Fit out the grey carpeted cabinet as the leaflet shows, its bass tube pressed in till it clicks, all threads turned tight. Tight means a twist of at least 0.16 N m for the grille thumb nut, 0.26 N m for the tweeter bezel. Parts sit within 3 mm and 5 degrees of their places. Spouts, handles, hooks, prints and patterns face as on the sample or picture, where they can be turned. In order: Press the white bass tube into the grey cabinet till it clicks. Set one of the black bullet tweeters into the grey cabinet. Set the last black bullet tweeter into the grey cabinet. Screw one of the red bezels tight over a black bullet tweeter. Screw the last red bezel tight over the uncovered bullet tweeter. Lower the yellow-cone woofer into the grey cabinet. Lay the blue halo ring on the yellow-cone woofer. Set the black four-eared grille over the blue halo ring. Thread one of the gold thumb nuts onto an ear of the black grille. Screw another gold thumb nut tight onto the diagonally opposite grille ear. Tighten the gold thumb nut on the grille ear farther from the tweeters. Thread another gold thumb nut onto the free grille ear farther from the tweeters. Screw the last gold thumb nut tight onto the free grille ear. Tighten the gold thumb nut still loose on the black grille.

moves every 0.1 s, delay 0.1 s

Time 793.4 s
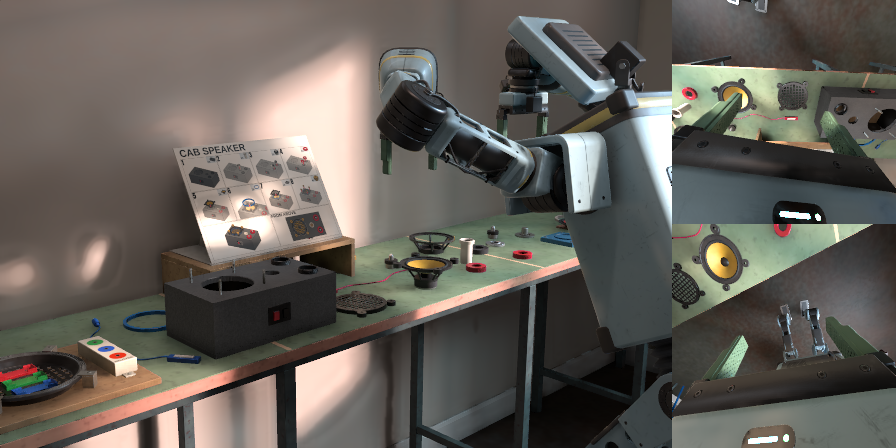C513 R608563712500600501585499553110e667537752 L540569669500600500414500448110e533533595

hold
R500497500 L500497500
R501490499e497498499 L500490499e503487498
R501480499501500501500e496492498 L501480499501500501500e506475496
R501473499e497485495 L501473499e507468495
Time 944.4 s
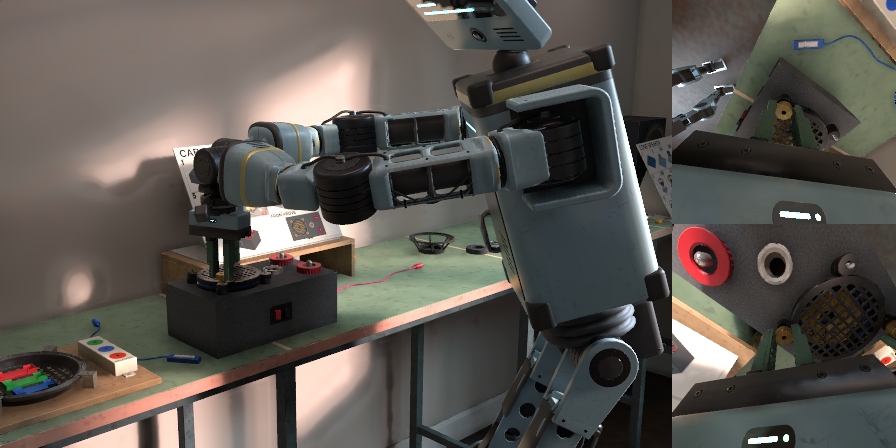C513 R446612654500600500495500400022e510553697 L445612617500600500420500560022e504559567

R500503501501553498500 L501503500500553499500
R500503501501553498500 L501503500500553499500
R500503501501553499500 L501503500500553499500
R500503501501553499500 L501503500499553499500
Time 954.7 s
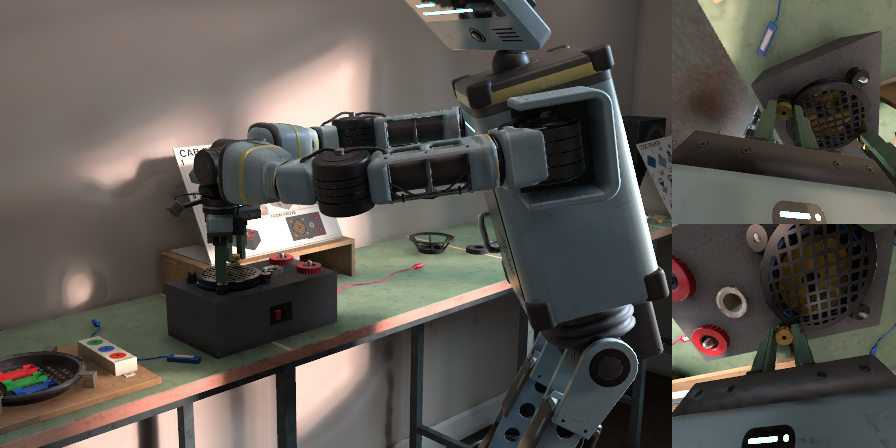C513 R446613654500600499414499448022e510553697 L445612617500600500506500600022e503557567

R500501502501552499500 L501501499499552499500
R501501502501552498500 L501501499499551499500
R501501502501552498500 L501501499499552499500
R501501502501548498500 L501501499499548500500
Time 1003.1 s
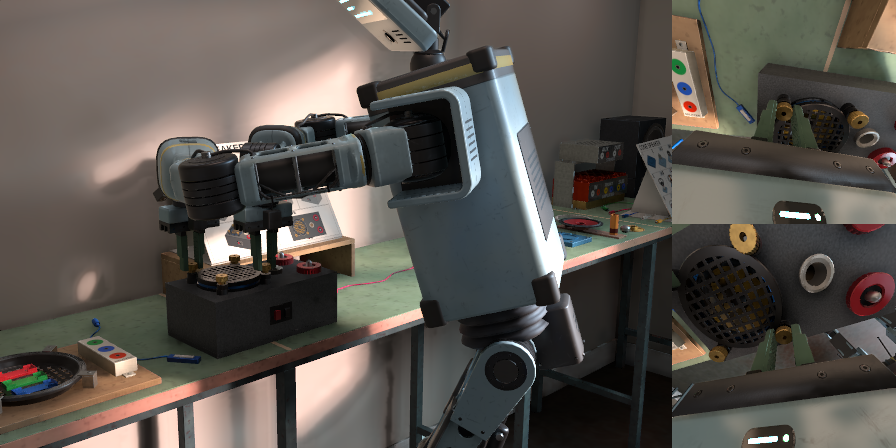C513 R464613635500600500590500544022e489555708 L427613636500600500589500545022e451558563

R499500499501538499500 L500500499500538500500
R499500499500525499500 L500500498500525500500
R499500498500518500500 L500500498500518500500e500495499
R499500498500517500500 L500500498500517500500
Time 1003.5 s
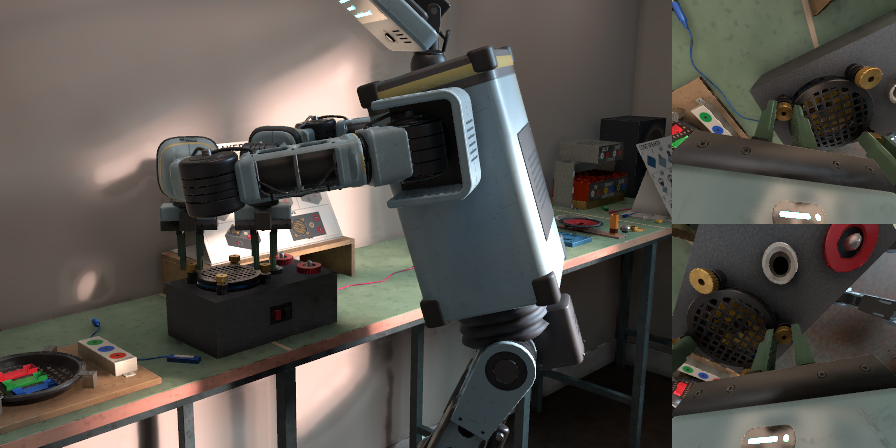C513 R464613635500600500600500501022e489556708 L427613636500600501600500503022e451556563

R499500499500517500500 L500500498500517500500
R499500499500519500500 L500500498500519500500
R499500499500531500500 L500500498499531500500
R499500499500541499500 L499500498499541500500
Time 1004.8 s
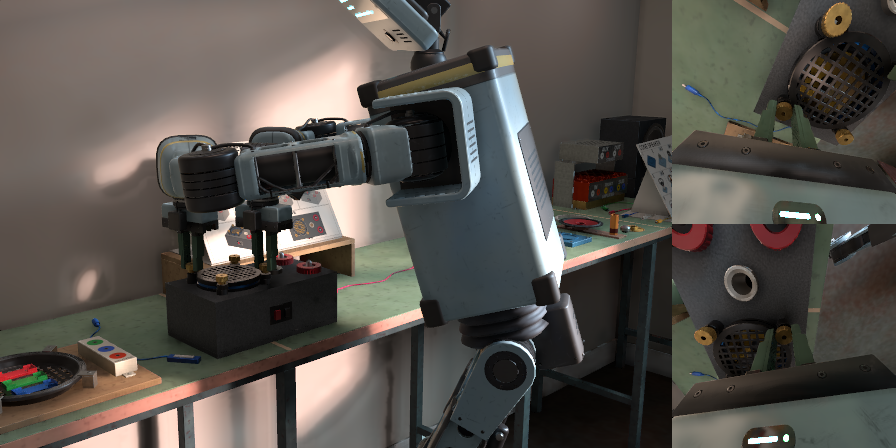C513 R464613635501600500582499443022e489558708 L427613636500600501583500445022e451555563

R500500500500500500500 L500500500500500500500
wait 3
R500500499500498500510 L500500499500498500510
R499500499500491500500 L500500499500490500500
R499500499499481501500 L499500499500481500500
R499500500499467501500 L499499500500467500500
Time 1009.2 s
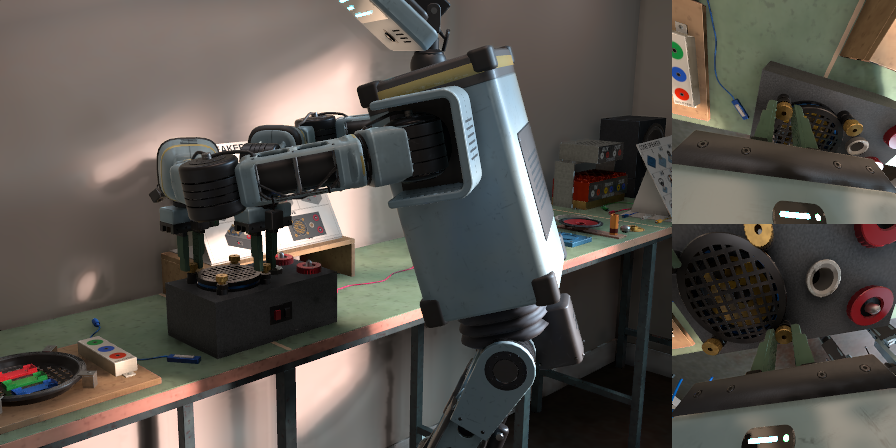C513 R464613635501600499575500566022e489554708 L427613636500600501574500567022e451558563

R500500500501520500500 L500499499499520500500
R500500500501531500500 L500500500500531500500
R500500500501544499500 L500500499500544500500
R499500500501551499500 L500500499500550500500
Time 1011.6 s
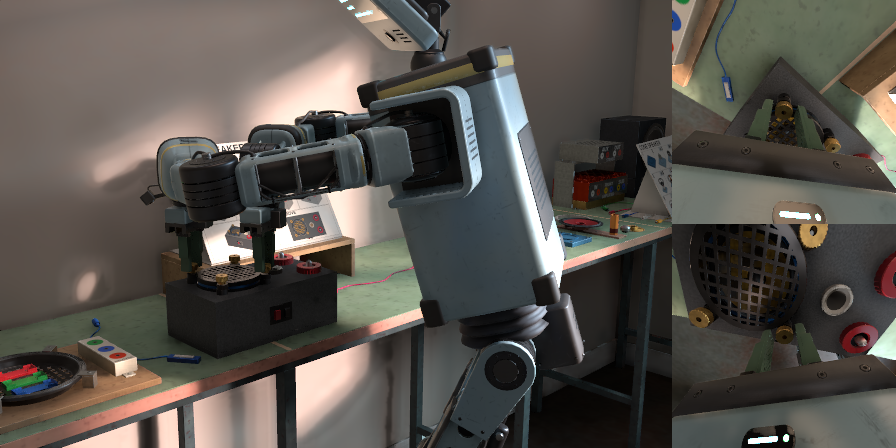C513 R464613635501600499517500599032e489553708 L427612636500600500516500599032e451559563

R500500500500448501500 L500500500500448500500
R500500500499448501500 L500500500500448500500
R500500500499448500500 L500500500500448500500
R500500500500448500500 L500500500500448500500
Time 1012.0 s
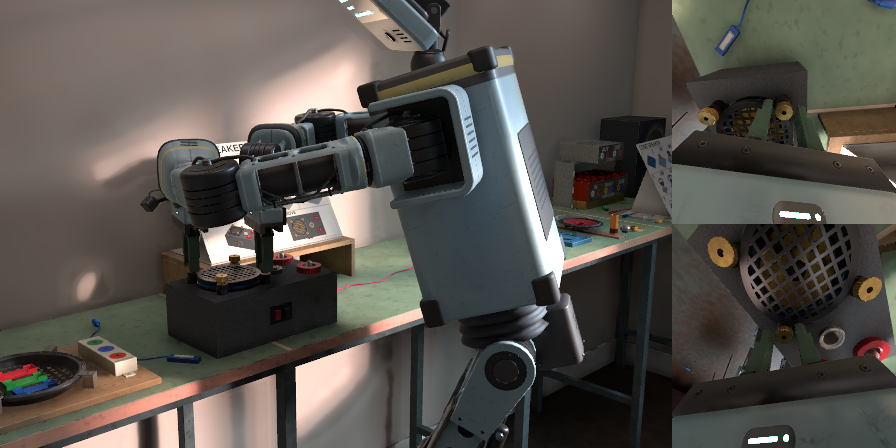C513 R464613635501600500443501582032e489552708 L427613636500600500442500582032e452561563

R500499500500452501500 L500500500500451500500
R500500500500469501500 L500500500500469500500
R500500500 L500500500500489500500
hold
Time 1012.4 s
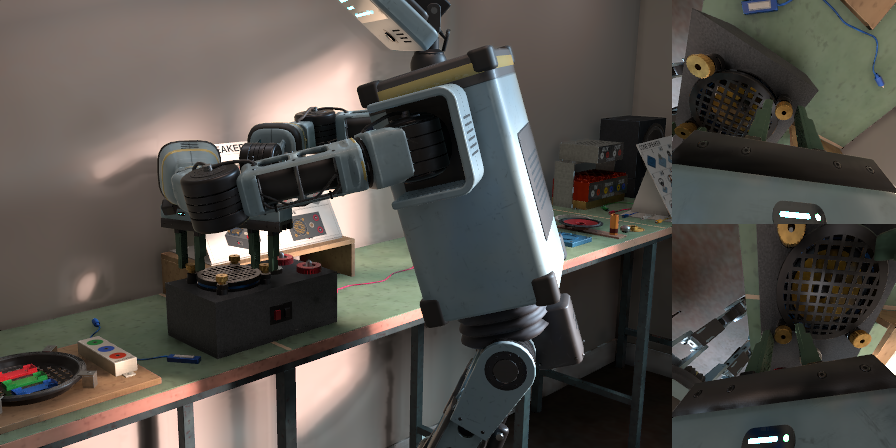C513 R464613635500600500412500548032e489551708 L427612636500600500412500547032e452563563

hold
R500500500500508499468 L500501500500508500468
R500500500500519499500 L500501500500519500500
R500500500500533500500 L500500500500533500500e499493499
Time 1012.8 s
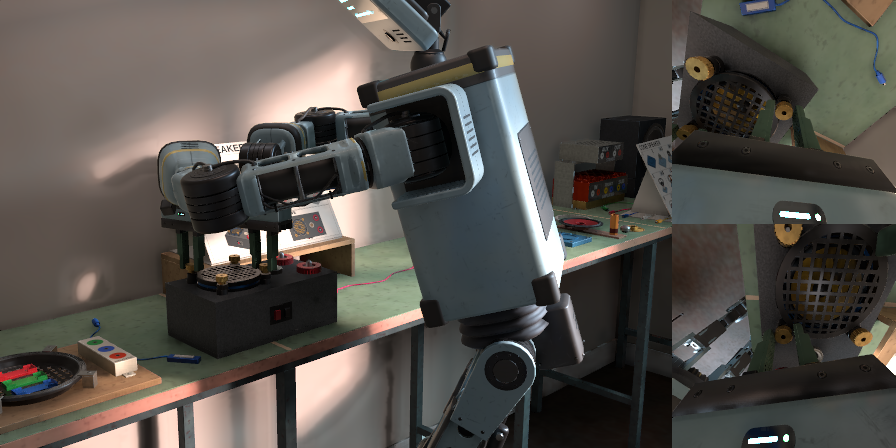C513 R464613635501600500419501559022e489551708 L427613636500600500419500558022e452563563

R500500500500545500500 L500500500500545500500
R500500500501551500500 L500500500500551500500
R500500500501552499500 L500500500500552500500
R500500500500552499500 L500500500500552500500
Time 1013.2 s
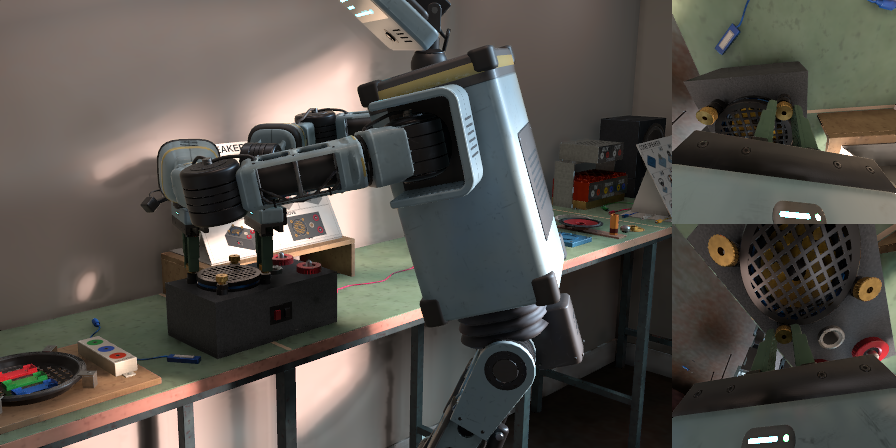C513 R464613635501600500477500597022e489552708 L427613636500600500476500597022e451560563

R500500500500552500500 L500500500500552500500
R500500500501552499500 L500500500500552500500
R500500500501552499500 L500500500500552500500
R500500500501552500500 L500500500500552500500
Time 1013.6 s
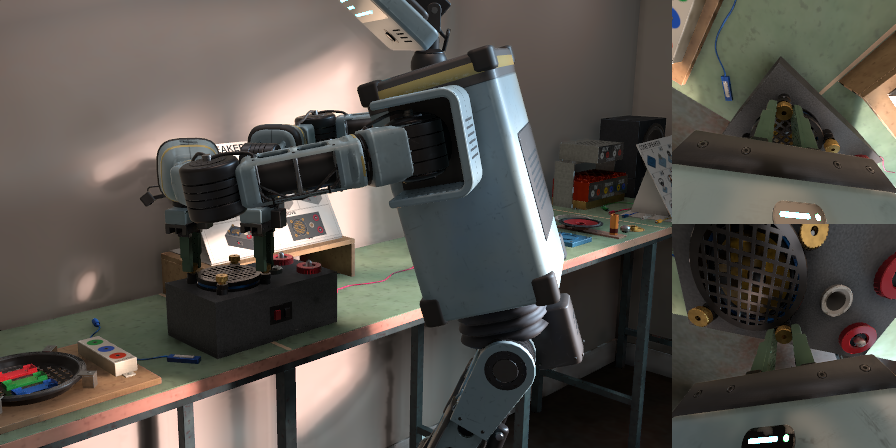C513 R464613635501600500551500586022e489553708 L427613636500600501550499587022e451559563

R500500500501552500500 L500500500500552501500
R500501500500552499500 L500500500500552501500
R500501500500552499500 L500500500499552500500
R499501500501552499500 L500500500499552500500
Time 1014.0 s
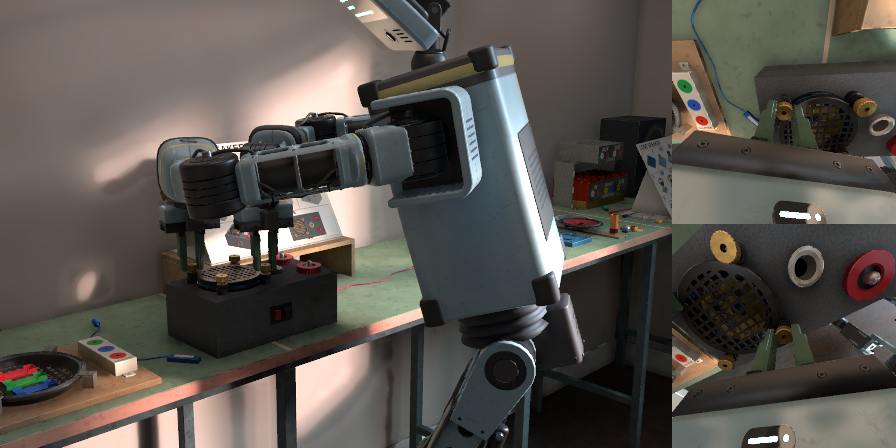C513 R464613635500600499597500526022e489555708 L427613636500600500596500528022e451557563

R499501500501552499500 L500500500500552500500
R499501500501552499500 L500500500500552500500
R499501500501549499500 L500500500500549500500
R499501500500531499500 L500500500500531500500
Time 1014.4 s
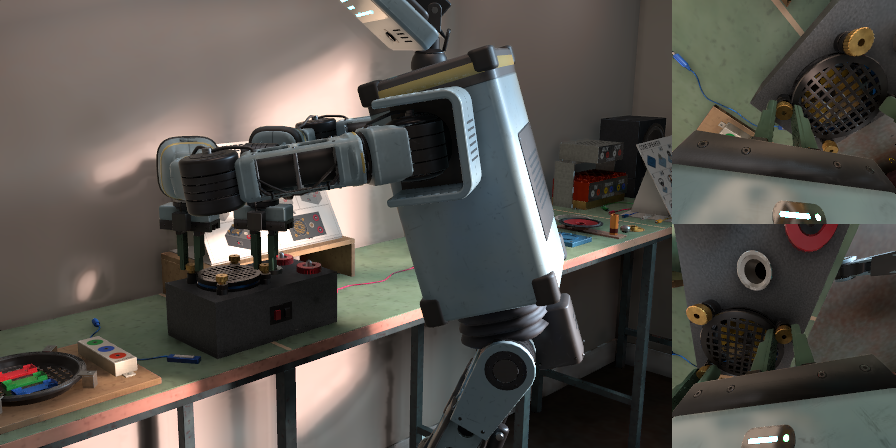C513 R464613635500600500588500453022e489556708 L427613636500600500589500454022e451556563

R499501500500512500500
hold
L500500500500500500500
R500500500500500500500
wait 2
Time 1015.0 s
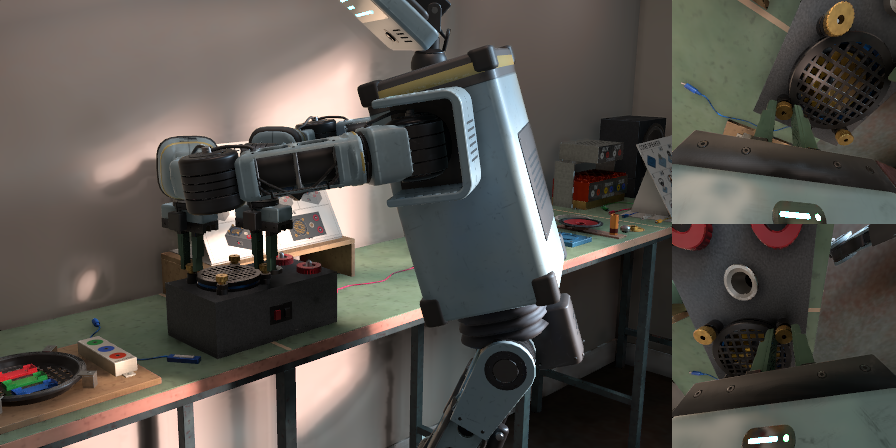C513 R464613635500600500583500444022e489556708 L427613636500600500584500446022e451556563

hold
R499500500500491500510 L500500500500492500510
R499500500500480500500 L500500500500481500500
R499500500499466500500 L500500500500467500500
R499500499499455500500 L500500500500455500500
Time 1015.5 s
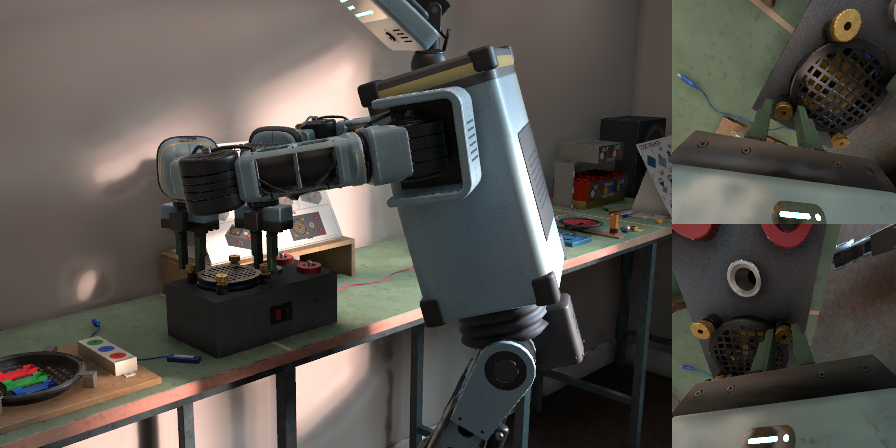C513 R464613635501600500592499461022e489556708 L427613636500600500593500462032e451557563

R499500499499449501500 L500500500500449500500
R499500499499448501500 L500500500500448500500
R500500500499448501500 L500500500500448500500
R500500500500448500500 L500500500500448500500
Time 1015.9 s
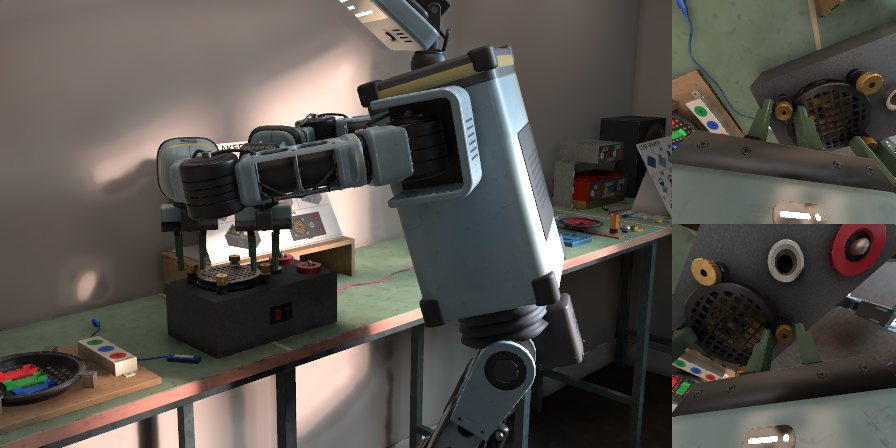C513 R464613635500600500594500534032e489554708 L427613636500600500594500535032e451558563

R500500500500448500500 L500500500500448500500
R500500500499448500500 L500500500500448500500
R500500500499448500500 L500500500500448500500e500501500
R500500500499448501500 L500500500500449500500
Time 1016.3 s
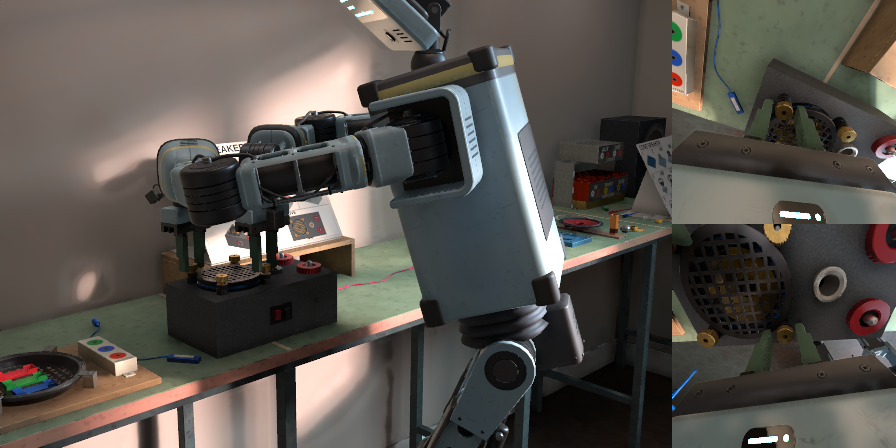C513 R464613635501600500544500590032e489553708 L427613636501600500543500590032e451560563

R500500500499448501500 L500500500500448500500
R500500500500448501500 L500500500500448500500
R500500500500448501500 L500500500500448500500
R500500500500448500500 L500500500500448500500
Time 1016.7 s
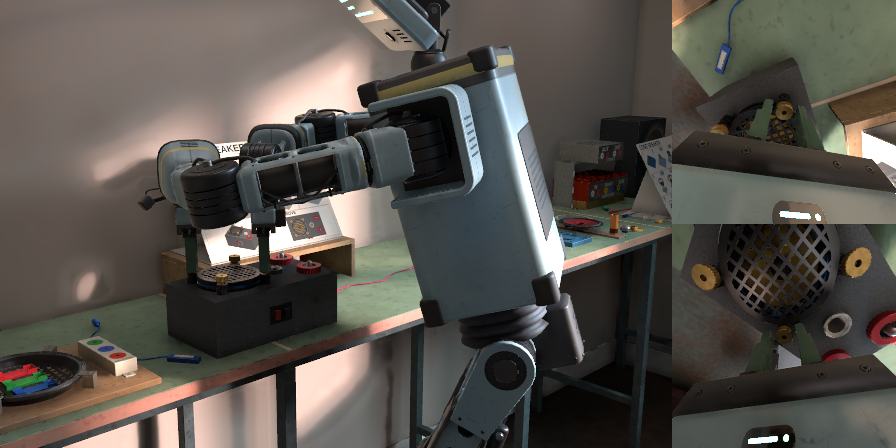C513 R464613635500600500469500595032e489552708 L427613636500600500468500595032e452562563

R500500500499448500500 L500500500500448500500
R500500500499451500500 L500500500500451500500
R500500500500469500500 L500500500500469500500
hold
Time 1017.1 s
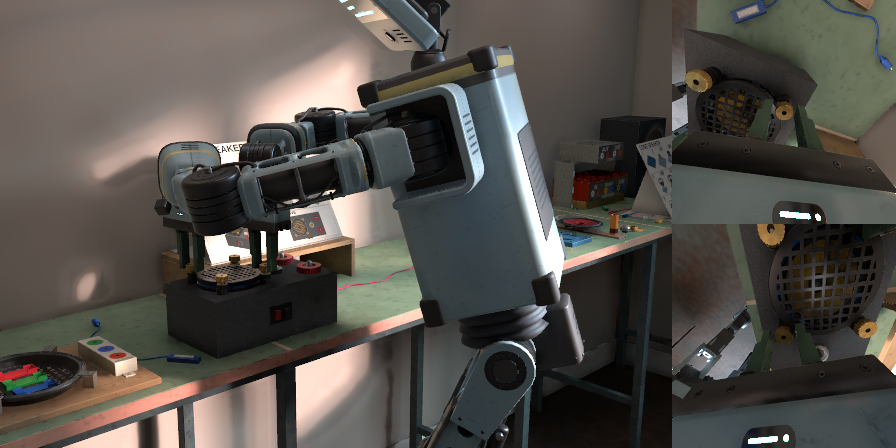C513 R464613635501600500414501552032e489551708 L427613636500600501414500550032e452564563

hold
hold
R500500500500508500468 L500501500500508500468
R500500500500519500500 L500501500500518500500
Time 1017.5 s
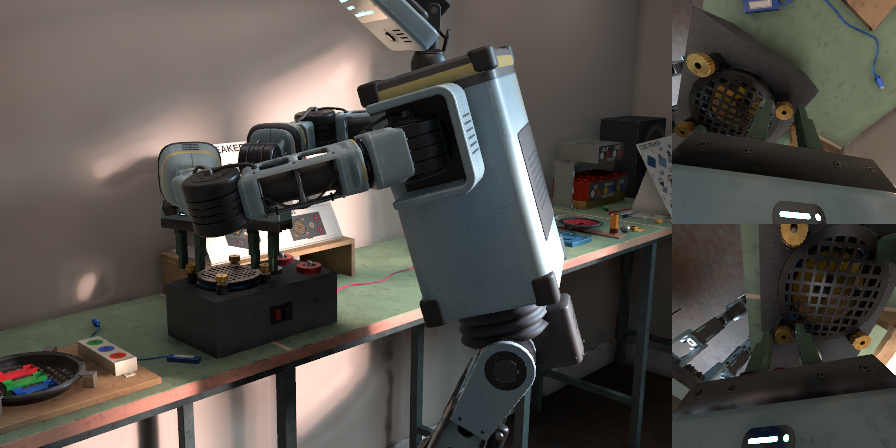C513 R464613635501600500413501549031e489551708 L427613636500600501412500548032e452564563

R500500500500533500500 L500501499500533500500
R500500501500545500500 L500500499499545500500
R500500501501551500500 L500500499499551500500
R500501500501552499500 L500500500500552500500
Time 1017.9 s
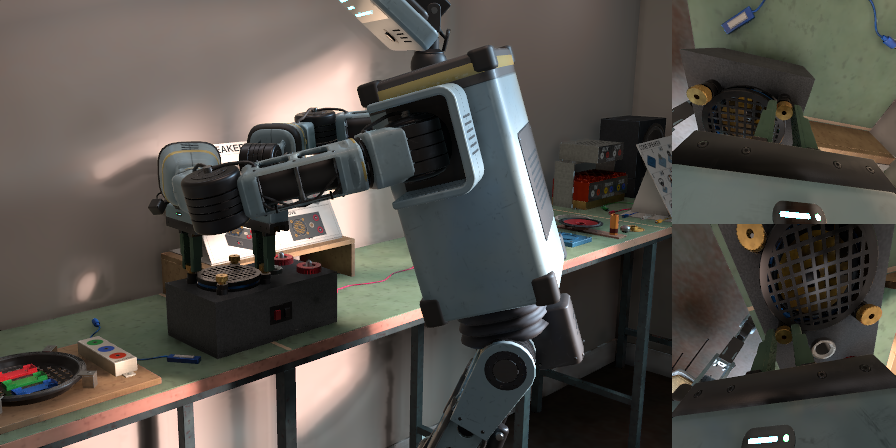C513 R464613635500600500450501587022e489552708 L427613636500600500449500586022e452563563

R500501500501552499500 L500500500500552500500
R500501500500552499500 L499500500500552500500e499492499
R500501500500552500500 L499500500500552500500
R500501500501552500500 L499500500500552500500
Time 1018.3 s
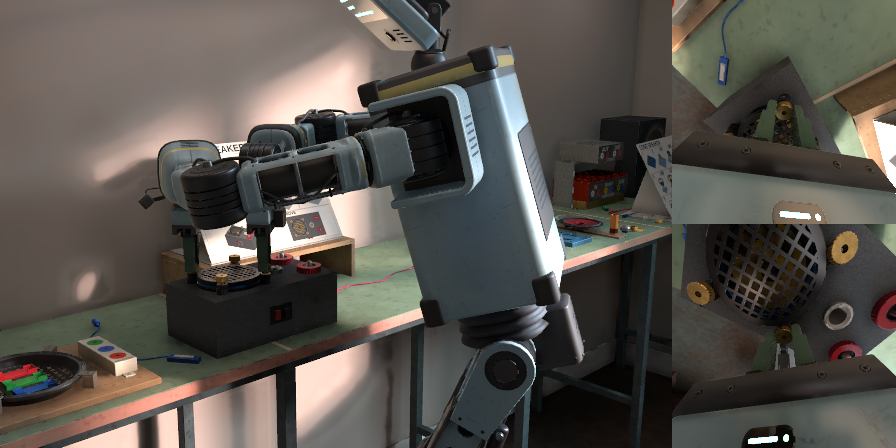C513 R464613635500600500525500597022e489553708 L427613636500600500523500597022e451560563

R500501499501552499500 L500500500500552500500
R500501499500552499500 L500500500500552500500
R500501499500552499500 L500500500500552500500
R500501499500552499500 L500501500500552500500
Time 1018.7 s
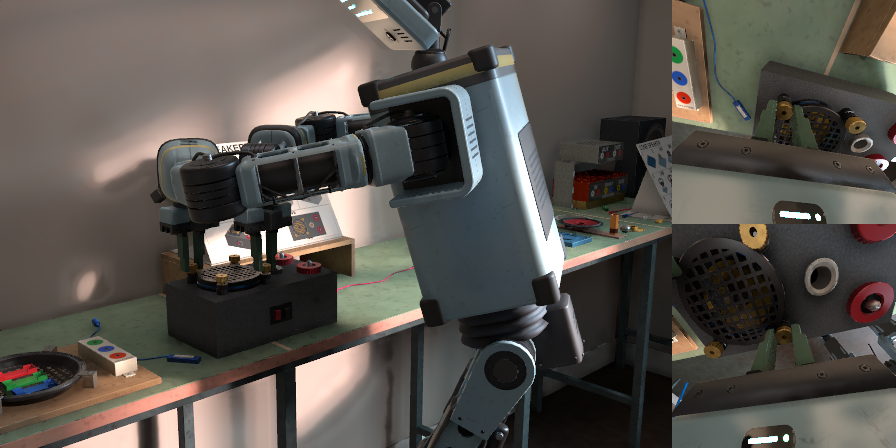C513 R464613635500600500585500552022e489554708 L427613636500600500585500553022e451558563

R500501499500552500500 L500501500500552500500
R499501499501552500500 L500501500500552500500
R499501499501552499500 L500501500500553500500
R499501499500549499500 L500501500500549500500
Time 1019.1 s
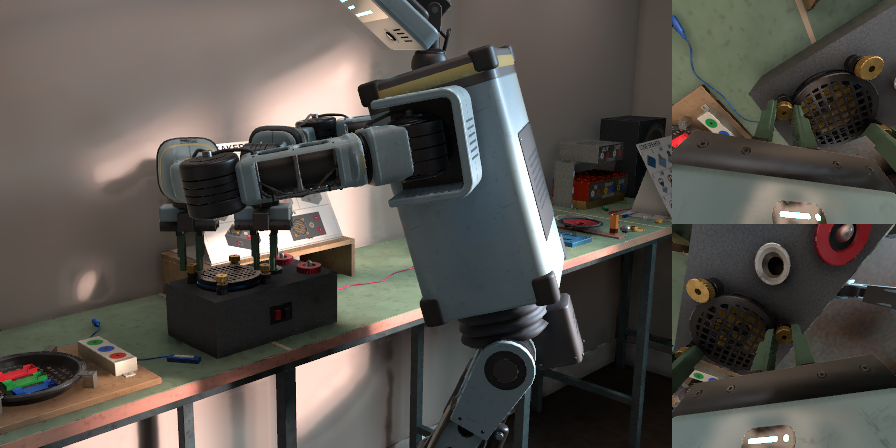C513 R464613635500600500598500478022e489556708 L427613636500600500598500480022e451557563

R499501499500531500500 L500501500500531500500
hold
hold
hold
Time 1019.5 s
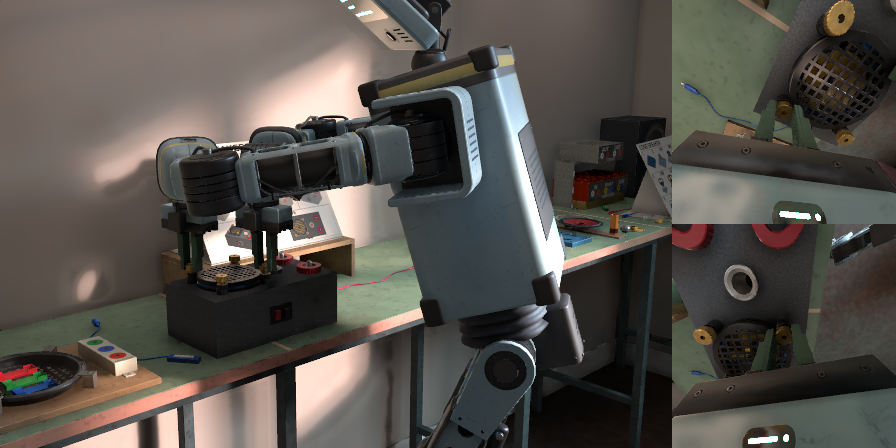C513 R464613635500600500583500444022e489556708 L427613636500600500584500445022e451557563

R500500500500500500500
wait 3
R499500499500491500510 L500500500500491500510
R499500499499481500500 L500499500500481500500
R499500499499467500500 L500499500500467500500
